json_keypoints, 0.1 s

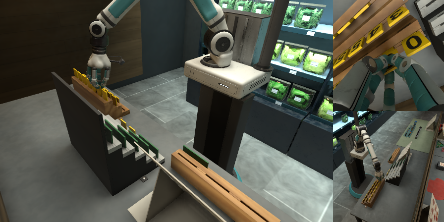R 527 -307 169, 14 1 -99, 99 -1 14, 16, tips 0 -10 149, 10 -3 150, 10 16 147, -10 16 148, -9 -2 151. Base. Camera 925 573 627, -58 -61 -55, -74 68 3
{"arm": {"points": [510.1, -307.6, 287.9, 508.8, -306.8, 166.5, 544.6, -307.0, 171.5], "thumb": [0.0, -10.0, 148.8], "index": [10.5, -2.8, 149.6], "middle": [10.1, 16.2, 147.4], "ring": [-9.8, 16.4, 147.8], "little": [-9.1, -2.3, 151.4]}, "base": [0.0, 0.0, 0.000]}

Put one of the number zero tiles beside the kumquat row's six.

{"arm": {"points": [503.0, -304.5, 304.8, 509.6, -303.8, 184.5, 529.7, -304.0, 187.3], "thumb": [0.0, -4.7, 145.5], "index": [3.5, -0.8, 143.6], "middle": [7.1, 9.2, 144.4], "ring": [-6.8, 9.1, 144.7], "little": [1.9, 0.8, 145.4]}, "base": [0.0, 0.2, 0.000]}
